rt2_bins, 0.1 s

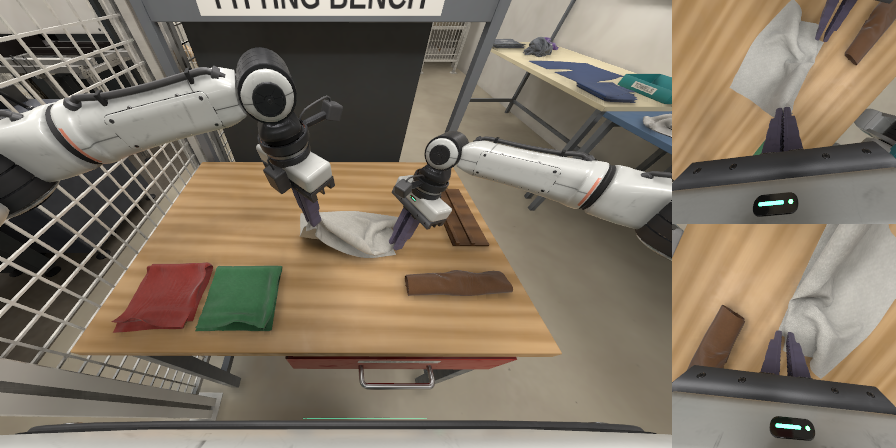R 501 -160 898, -8 17 -98, 91 42 0, 10. L 468 48 1029, 12 -12 -98, -71 -71 0, 2. Base. Head 0 49. Camera 148 0 1372, 66 0 -75, 0 -100 0

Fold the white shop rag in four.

0 128 128 128 129 127 128 163 128 128 128 128 128 128 251 128 128 128 128 128
